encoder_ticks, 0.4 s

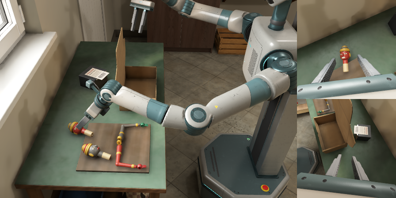R joints 83 43 -48 84 -90 101 -22, 708 -284 255, 22 40 -89, 87 -48 0, 40. L joints 77 32 -59 58 -112 66 -1, 911 294 93, 55 -22 -81, -36 -93 1, 82. Torso joints 599. Base. Camera 611 1220 967, 1 -78 -63, -100 -2 0
2991,2542,1503,2998,1029,3196,1800,40,2919,2407,1371,2705,777,2803,2042,82,599,0,0,2048

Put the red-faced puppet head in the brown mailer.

2991,2542,1504,2999,1030,3197,1800,40,2903,2309,1371,2494,789,2703,1913,82,599,0,0,2048
